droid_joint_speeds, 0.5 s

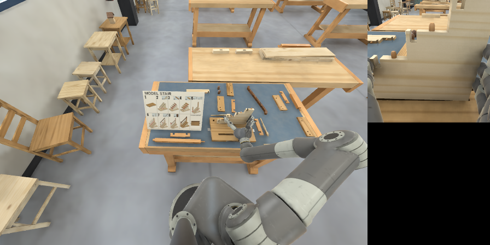R joints 19 73 24 117 111 89 -137, 658 210 93, 80 59 -8, 59 -80 -3, 152, tips 0 -97 173, 30 85 178, 0 86 178, -30 86 178. Torso joints 874. Base. Camera -5 200 869, 42 33 -84, 62 -78 0

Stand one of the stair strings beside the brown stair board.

[0.03, 0.08, -0.01, -0.05, -0.14, 0.11, -0.05, 0.05, 0.000, 0.000, 0.000, 0.000, 0.000, 0.000, 0.000, 0.000, 0.000, 0.000, 0.000, 0.000, 0.000, 0.000, 0.000, 0.000]
